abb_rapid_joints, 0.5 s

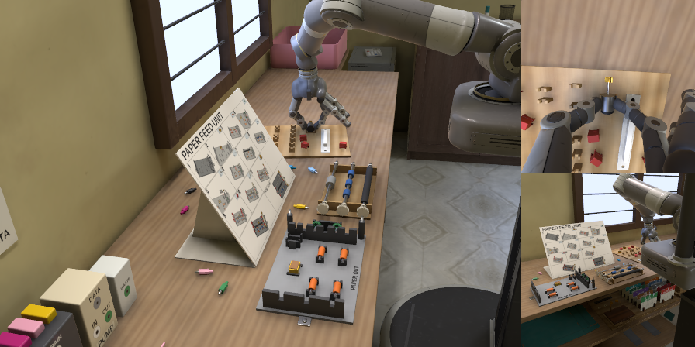R joints -20 69 -61 94 48 63 84, 610 -248 39, 1 -14 -99, -96 -29 3, 17, tips 0 -22 176, 30 121 160, 0 19 178, -30 121 160. Torso joints 783. Base. Camera 146 1275 686, 35 -81 -46, -93 -37 -6
MoveAbsJ [-19.6,69.4,-61.1,94.2,47.7,63.3,84.0], vmax, fine, tool0;
g_MoveTo 17.3;
Set_thumb [0.0,-22.0,175.8];
Set_index [30.3,120.9,160.1];
Set_middle [0.0,18.7,178.2];
Set_ring [-30.3,121.2,160.1];
Set_torso [783.3];
Set_base [0.0,0.0,0.0];

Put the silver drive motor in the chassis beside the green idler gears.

MoveAbsJ [-20.4,67.2,-62.6,94.7,45.0,65.1,84.2], vmax, fine, tool0;
g_MoveTo 2.3;
Set_thumb [0.0,-7.0,169.8];
Set_index [30.3,105.4,170.9];
Set_middle [0.0,-3.0,168.9];
Set_ring [-30.3,105.7,170.8];
Set_base [-0.1,0.0,0.0];
